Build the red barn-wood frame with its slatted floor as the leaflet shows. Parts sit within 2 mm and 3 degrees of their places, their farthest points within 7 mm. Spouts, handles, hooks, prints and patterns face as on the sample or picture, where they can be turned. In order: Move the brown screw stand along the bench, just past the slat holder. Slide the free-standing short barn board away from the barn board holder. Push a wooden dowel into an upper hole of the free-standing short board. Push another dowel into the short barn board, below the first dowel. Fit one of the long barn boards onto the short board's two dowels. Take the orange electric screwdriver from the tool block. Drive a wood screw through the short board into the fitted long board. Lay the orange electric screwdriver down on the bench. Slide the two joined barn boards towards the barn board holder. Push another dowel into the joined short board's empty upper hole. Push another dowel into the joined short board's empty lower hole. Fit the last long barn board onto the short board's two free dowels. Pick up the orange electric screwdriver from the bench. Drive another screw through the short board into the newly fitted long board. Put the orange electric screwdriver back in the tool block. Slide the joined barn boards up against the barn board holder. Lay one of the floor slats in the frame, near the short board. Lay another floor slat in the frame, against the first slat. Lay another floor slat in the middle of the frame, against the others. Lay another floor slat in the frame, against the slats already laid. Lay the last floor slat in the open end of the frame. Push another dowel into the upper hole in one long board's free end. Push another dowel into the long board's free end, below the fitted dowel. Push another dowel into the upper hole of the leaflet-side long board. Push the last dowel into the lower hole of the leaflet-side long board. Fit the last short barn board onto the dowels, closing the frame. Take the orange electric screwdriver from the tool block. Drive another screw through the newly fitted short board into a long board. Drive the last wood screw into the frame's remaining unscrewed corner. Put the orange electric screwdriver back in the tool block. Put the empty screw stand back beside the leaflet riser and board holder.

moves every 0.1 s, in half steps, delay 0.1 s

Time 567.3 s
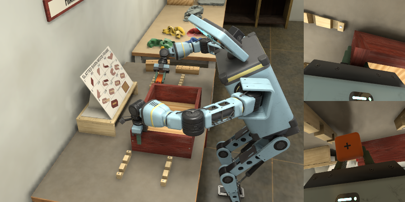C533 R504762713479562424597502475042e592714755 L477765558500600499524501597019e539700512

hold
hold
hold
R493500469
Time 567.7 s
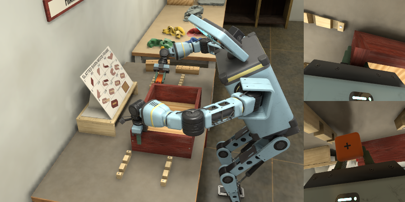C533 R504762713479562424597502475042e592714755 L477765558500600499524501597019e539700512

hold
hold
hold
hold
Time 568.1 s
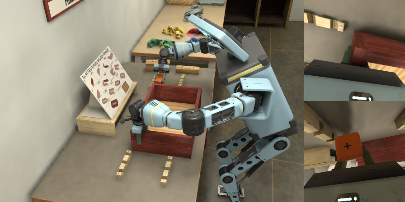C533 R504762713479562424597502475042e591714755 L477765558500600499524501597019e539700512

hold
R495500468
hold
R493500467
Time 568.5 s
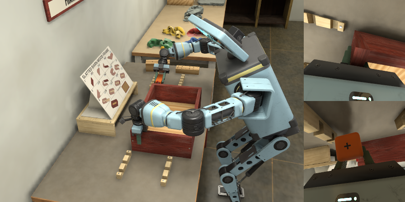C533 R504762712479562424597502475042e592714755 L477765558500600499524501597019e539700512

hold
hold
R495500466
hold
